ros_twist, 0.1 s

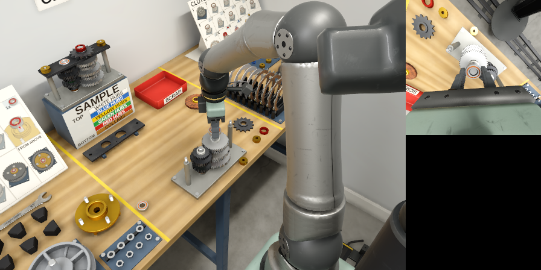R 431 -178 147, 0 0 -100, -71 70 0, 36. Base. Camera -32 361 816, 49 -52 -70, -75 -66 -3

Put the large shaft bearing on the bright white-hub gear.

twist: {linear: {x: -0.001, y: 0.001, z: -0.065}, angular: {x: 0.00, y: 0.00, z: 0.00}}
gripper: {position: 0.026}
cmd_vel: {linear: {x: 0.000, y: 0.000}, angular: {z: 0.00}}
